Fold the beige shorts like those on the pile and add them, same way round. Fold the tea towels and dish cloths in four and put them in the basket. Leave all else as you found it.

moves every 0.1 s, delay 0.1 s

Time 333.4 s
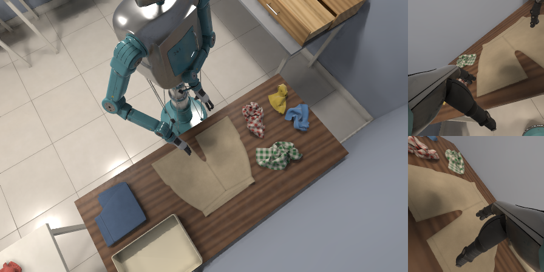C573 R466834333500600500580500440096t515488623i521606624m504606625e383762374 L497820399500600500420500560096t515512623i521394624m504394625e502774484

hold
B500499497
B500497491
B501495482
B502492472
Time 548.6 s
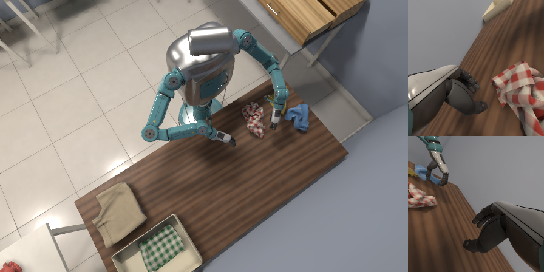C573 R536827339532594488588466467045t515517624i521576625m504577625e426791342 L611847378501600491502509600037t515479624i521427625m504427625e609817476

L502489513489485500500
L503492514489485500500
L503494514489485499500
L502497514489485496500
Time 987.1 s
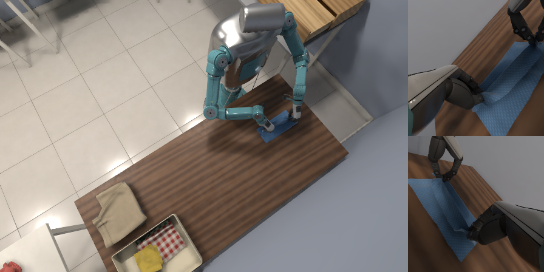C573 R605859371505600507579500438000t516536625i521548625m506548625e510818387 L649859391493600498472500596000t516461623i521447625m505447624e663821486

hold
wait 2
R499502501499500499500 L500502500
R498505502 L499504501
R497507503499500498500 L499506502499500499500
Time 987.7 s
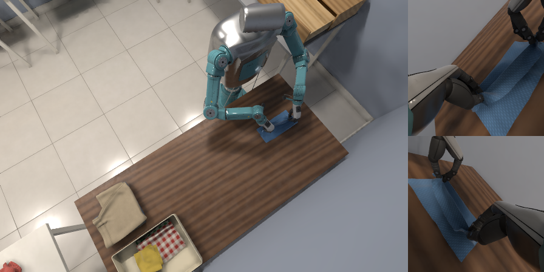C573 R605859372505600507579500439000t516536625i521548625m506548625e510818387 L649860391493600498472500596000t516461623i521447625m505447624e663821486

R497508503499500498500 L499507502498500499500
R497510503498500498500 L499509503498500499500
R497510503498500498500 L499509503498500499500
R497508502 L499507502498499499500
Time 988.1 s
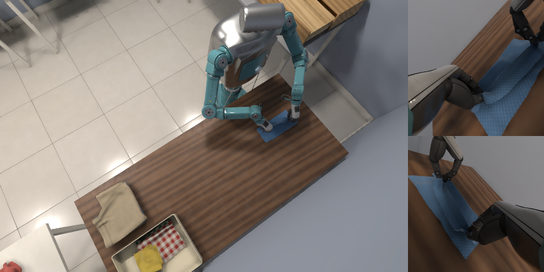C573 R604863373508600504579496439000t516536625i521548625m506548625e508820389 L648863392494600495472503596000t516461623i521447625m505447624e663822488

R498505501499500499500 L499505501
R499503500 L500502500499500500500
hold
hold
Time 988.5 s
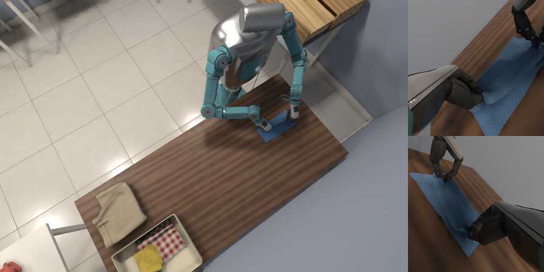C573 R603865373510599503579494439000t516536625i521548625m506548625e506821391 L648865392495600493472505596000t516461623i521447625m505447624e662823490

hold
Rt503530486i497482490m499492495 Lt501486494i499510496m500503498
Rt501513494i500500499m498504499 L500500501t500498498i499498499m499494500
R500500501t500492499i500517501m498519501 Lt500513501i500486501m499484501
Rt499484500i499521501m498522501 Lt500518502i500481501m500482502
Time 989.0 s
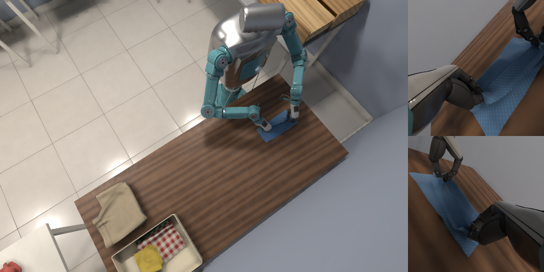C573 R603865373510599503579494439000t516537624i522551625m506550625e506821391 L648865393495600493472505596001t515461622i521446624m504444624e662823490

Rt500480501i499522500m498520500 Lt500518502i500483501m500486501
R500500500t500488501i499513500 Li500492500
Rt500496500i500505499 Lt500503500
Rm500501500
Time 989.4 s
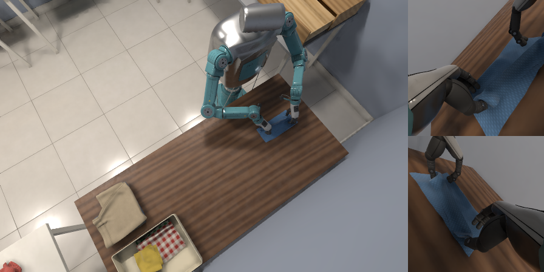C573 R603865373510599503579494439037t515521624i521573626m504572625e506821391 L648865393495600493472505596036t515479624i521428625m504428625e662823490

Ri500499500
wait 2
R499500500
hold
L500500501
R499500501
L500500501
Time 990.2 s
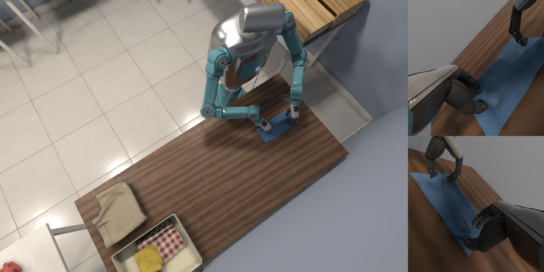C573 R603865373510599503579494439037t515521624i521572626m504573625e506821391 L648865393495600493472505596036t515478624i521428625m504427625e662823490

R499500500501500500500 L500500501
hold
hold
hold
